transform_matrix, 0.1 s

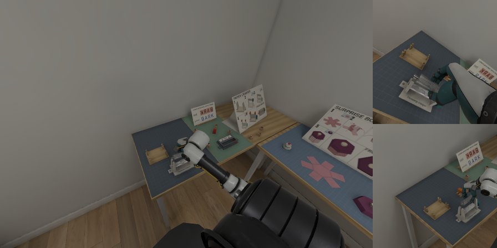R 424 -346 123, 3 9 -100, 98 -21 0, 23, tips 15 28 124, 23 66 125, 7 66 125, -10 43 56, -22 42 51. Base. Head -41 39. Camera 57 -62 731, 58 -50 -64, -65 -76 0
matrix: 0.212 0.977 0.025 0.424 0.972 -0.214 0.094 -0.346 0.097 0.005 -0.995 0.123; gripper: 0.023; thumb: 0.015 0.028 0.124; index: 0.023 0.066 0.125; middle: 0.007 0.066 0.125; ring: -0.010 0.043 0.056; little: -0.022 0.042 0.051
base: 0.000 0.000 0.000
head: -0.712 0.687

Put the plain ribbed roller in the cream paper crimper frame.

matrix: 0.213 0.977 0.024 0.424 0.972 -0.214 0.093 -0.346 0.096 0.003 -0.995 0.120; gripper: 0.008; thumb: 0.017 0.048 0.118; index: 0.022 0.055 0.122; middle: 0.006 0.055 0.121; little: -0.021 0.041 0.052
head: -0.709 0.687
